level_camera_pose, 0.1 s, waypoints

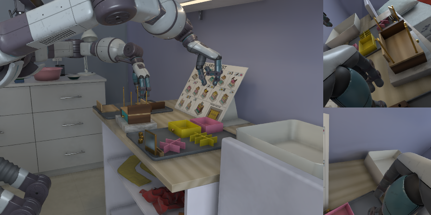R 197 167 1177, 5 100 -2, 88 -5 -48, 11, tips 22 36 153, 23 80 155, 9 54 93. L -104 279 1461, 3 100 -5, -52 6 85, 28, tips 21 -34 153, 34 -82 155, 9 -82 154. Base. Camera 388, 0 23 97, 100 0 0
R549542544505600498588495452011t500500500i500500500m500500500 L474570615503600495448506585028t500500500i500500500m500500500 B500500500

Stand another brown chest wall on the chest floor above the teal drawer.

R549542544505600497588494452011 L474579619502600495453505588019t500497499i500504500m500503500 B501499500
